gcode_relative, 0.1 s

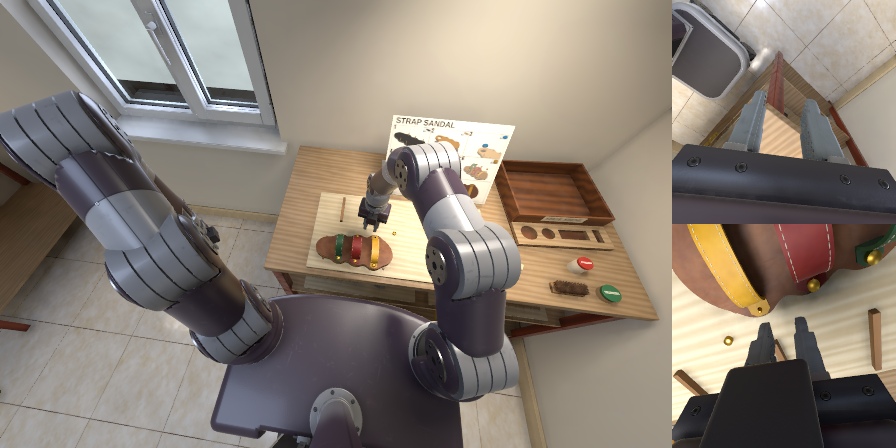R 467 -51 74, -2 0 -100, 18 98 0, 24. L 253 402 165, 1 1 -100, 84 54 1, 38. Base. Camera 9 12 842, 50 7 -86, 14 -99 0

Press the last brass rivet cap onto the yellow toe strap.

T1 G91 G1 X4.1 Y-21.4 Z0.9 A-0.3 B-0.1 C-2.1 S24.2
